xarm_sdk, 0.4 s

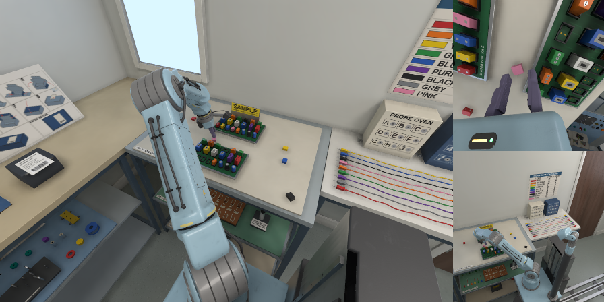R 351 -495 66, -26 -14 -95, -53 85 3, 29. Base. Head -63 43. Camera -23 110 625, 33 -65 -68, -89 -45 0
arm.set_servo_cartesian([351.1, -495.1, 66.2, 178.5, -17.2, -147.8])
arm.set_gripper_position(348)
base.move(0.0, 0.0, 0.0)
head.move(-63.0, 43.0)

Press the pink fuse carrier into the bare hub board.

arm.set_servo_cartesian([359.1, -504.7, 57.5, 180.4, -14.4, -145.8])
